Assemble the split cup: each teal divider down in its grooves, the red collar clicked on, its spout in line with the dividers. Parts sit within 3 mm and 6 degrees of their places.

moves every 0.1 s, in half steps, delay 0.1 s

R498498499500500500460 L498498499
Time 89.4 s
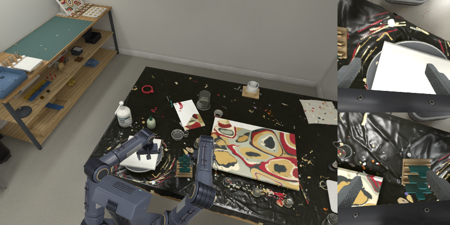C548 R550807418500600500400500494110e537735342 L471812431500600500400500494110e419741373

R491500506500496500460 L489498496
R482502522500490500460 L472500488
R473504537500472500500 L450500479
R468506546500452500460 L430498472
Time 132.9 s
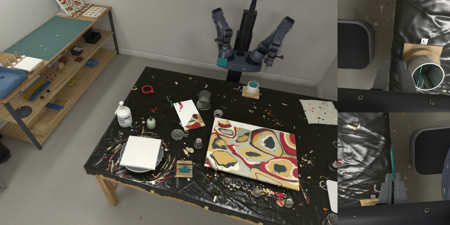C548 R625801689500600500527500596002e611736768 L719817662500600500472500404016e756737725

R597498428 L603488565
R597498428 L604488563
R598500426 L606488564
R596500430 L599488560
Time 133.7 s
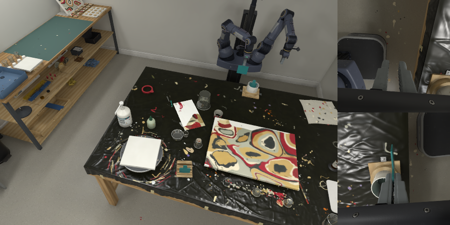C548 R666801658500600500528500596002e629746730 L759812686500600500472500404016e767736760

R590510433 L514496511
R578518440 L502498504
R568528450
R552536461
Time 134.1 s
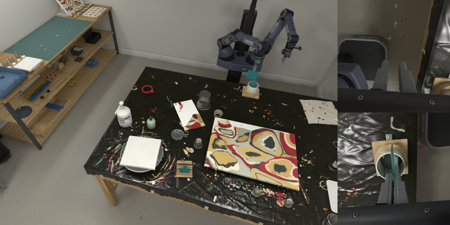C548 R685804644500600500528500596002e649760715 L762812687500600500472500404016e767736764

R530534478
R511528490
hold
R498502503
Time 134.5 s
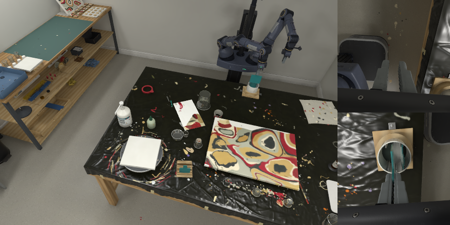C548 R690811640500600500528500596002e658770709 L762812687500600500472500404016e767736764

hold
L499498502
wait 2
R496498502 L496498502
hold
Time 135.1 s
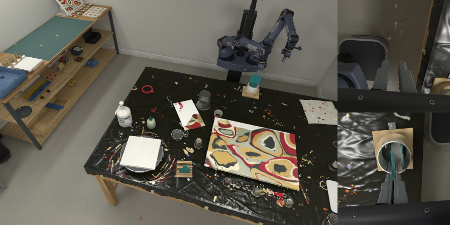C548 R690811640500600500528500596002e657770709 L762812687500600500472500404016e767736764

hold
hold
R500510504
R499522506
R499526506
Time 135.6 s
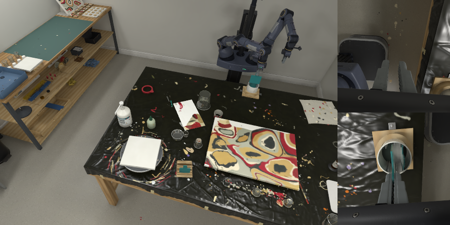C548 R690813640500600500527500596002e657769709 L762812687500600500472500404016e767736764

R498522503500502500500
R498524503
R498524503
R498524503
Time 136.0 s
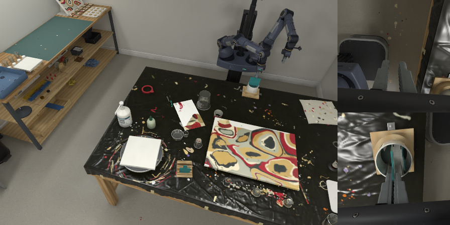C548 R690818640500600500528500596002e654768710 L762812687500600500472500404016e767736764

R499524502
R499528502
R499536502
R498552503
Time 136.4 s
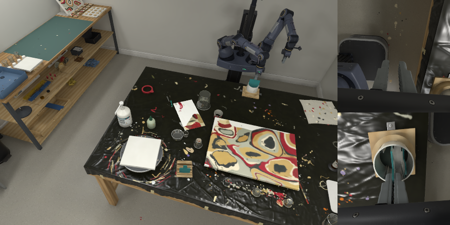C548 R690824640500600500528500596002e653768709 L762812687500600500472500404016e767736764

R498562503
R499552502
R499536502
R498520503
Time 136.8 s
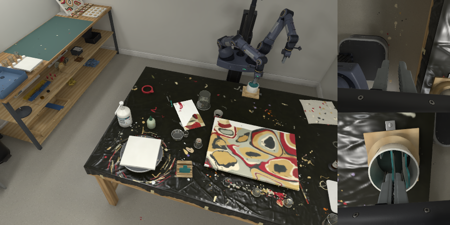C548 R690836640500600500528500596002e651769708 L762812687500600500472500404016e767736764

R498506503
hold
hold
R499500502500500500514
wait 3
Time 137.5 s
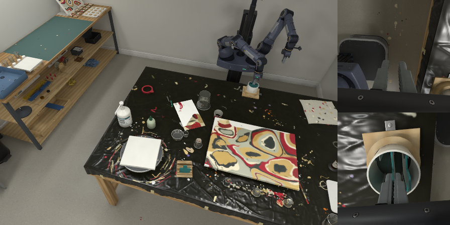C548 R690837640500600500528500596002e651770708 L762812687500600500472500404016e767736764

hold
hold
R499486502
R499464502
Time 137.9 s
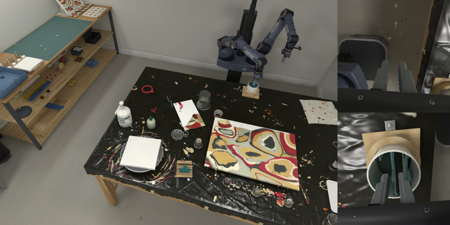C548 R690838640500600500528500596016e651770708 L762812687500600500472500404016e767736764

R492440509
R478420522
R456422541
R430440565
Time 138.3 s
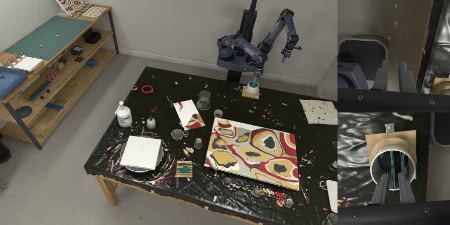C548 R689827642500600500528500596016e650766710 L762812687500600500472500404016e767736764

R412464580
R403480586
R405488587
R405490587
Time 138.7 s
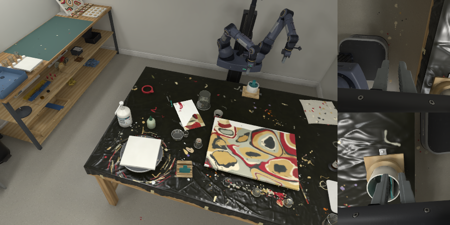C548 R672818657500600499528501596016e633749725 L762812687500600500472500404016e767736764

R406490586
R405490587
R404490589
R403490591
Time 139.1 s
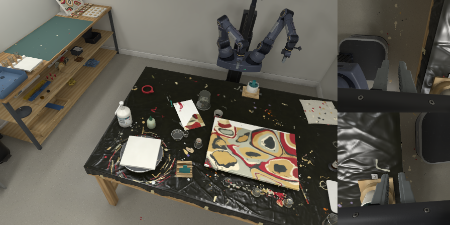C548 R652816675500600499528501596016e619740744 L762812687500600500472500404016e767736763

R404490589
R402490588
R404490585
R406490586
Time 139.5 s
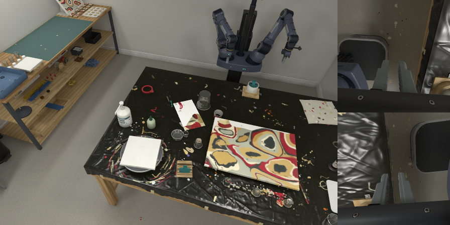C548 R632814693500600499528500596016e611736766 L762812687500600500472500404016e767736763

R409490585
R418492577
R431494564
R449494546
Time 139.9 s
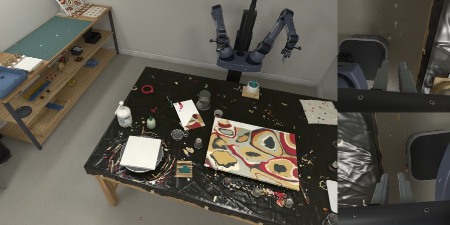C548 R613813710501600499528500596016e612735786 L762812687500600500472500404016e767736763

R469496528
R487498513
hold
hold
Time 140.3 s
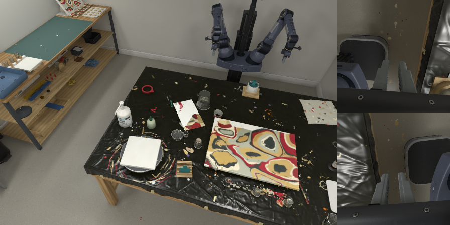C548 R606812717500600500528500596016e614735793 L762812687500600500472500404016e767736763

hold
hold
R500500500
R501500498
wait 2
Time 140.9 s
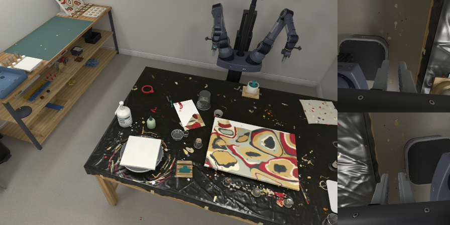C548 R606812717500600500528500596016e613735792 L762812687500600500472500404016e767736763

hold
B500499500
B499497501
B498493502
B496488503
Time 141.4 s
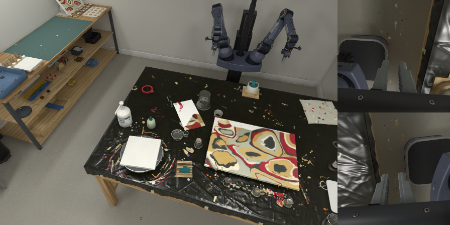C548 R605812717500600500528500596016e613735792 L761812688500600500472500404016e767736764

B495484504
B495481505
B494476507
B492473508
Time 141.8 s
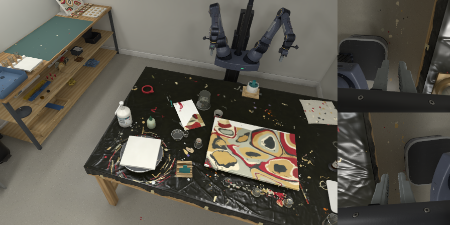C548 R600812719500600500527500596016e607735795 L756812693500600500473500404016e762736768

B491469508
B490466509
B489462510
B488458511
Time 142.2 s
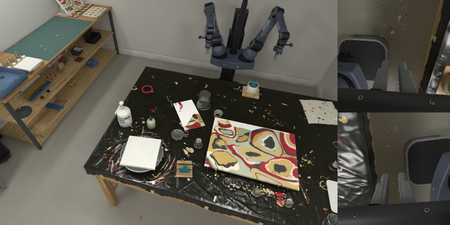C548 R589812724500600500524500597016e596735799 L746812701500600500476500403016e751736776

B488455512
B487451514
B486449514
B485446514
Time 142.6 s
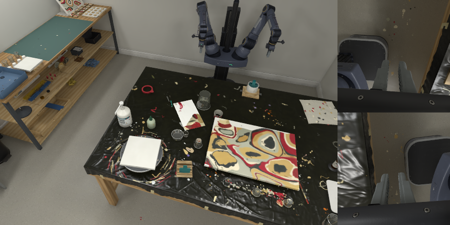C548 R574812730500600500521500598016e578735806 L731812713500600500479500402016e734736788

B484442515
B483441516
B483438517
B482435518
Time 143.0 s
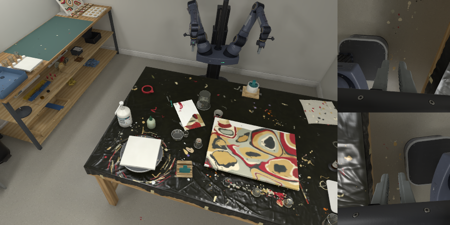C548 R555812738500600500516500599016e556735813 L713812728500600500484500401016e712736802

B482433518
B481432518
B481429519
B481430519
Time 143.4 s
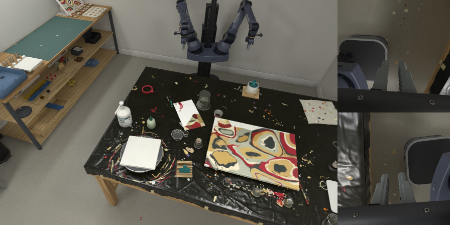C548 R531812745500600500511500599016e529735820 L690812743500600500489500401016e686736817

B480426520
B479426520
B479425520
B480425520
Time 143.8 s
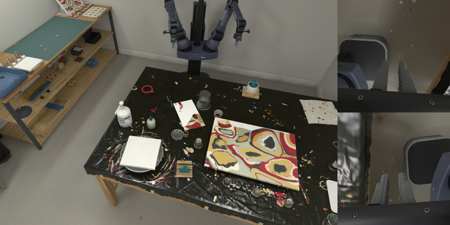C548 R506812751500600500505500600016e499735826 L664812759500600500495500400016e656736832

B480424520
B479424520
B479423521
B480425520
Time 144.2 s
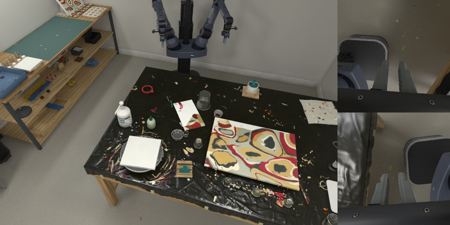C548 R479812756500600500499500600016e468735831 L636812773500600500501500400016e624736846

B480426520
B479424520
B480426520
B480428519
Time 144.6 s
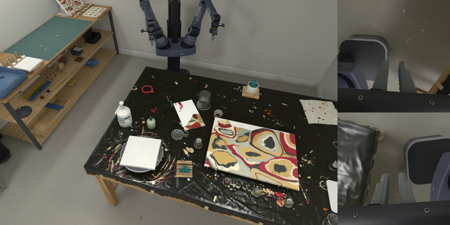C548 R452812760500600500494500600016e437735833 L608812786500600500507500400016e592736858

B480428520
B480429519
B481431519
B482434517
